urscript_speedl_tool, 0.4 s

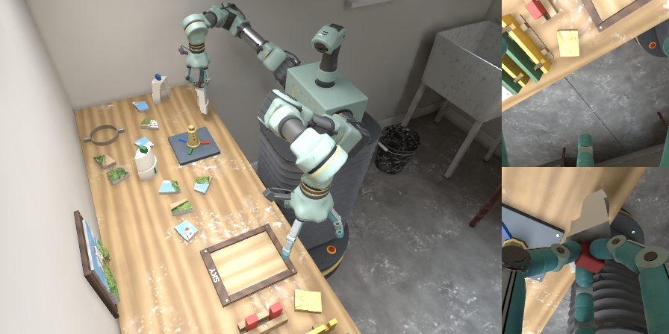R -190 810 1228, -1 100 0, 93 1 38, 11, tips 0 -13 142, 13 6 144, -13 6 144. L 142 690 449, 0 100 0, -40 0 92, 142, tips 0 82 147, 71 -41 147, -71 -41 147. Base. Camera 994, 2 73 68, 100 -2 0

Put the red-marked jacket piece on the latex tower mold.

speedl(in_tool([-0.253, 0.056, 0.006, 0.00, 0.00, -0.01]), a=5) # right
rq_move(225) # right
set_thumb([0.000, -0.001, 0.003]) # right
set_index([-0.003, 0.001, -0.003]) # right
set_middle([0.000, 0.000, 0.000]) # right
speedl(in_tool([0.000, -0.001, 0.000, 0.00, 0.00, 0.00]), a=5) # left
rq_move(0) # left
set_thumb([0.000, 0.000, 0.000]) # left
set_index([0.000, 0.000, 0.000]) # left
set_middle([0.000, 0.000, 0.000]) # left
set_base([0.000, 0.000, 0.000])
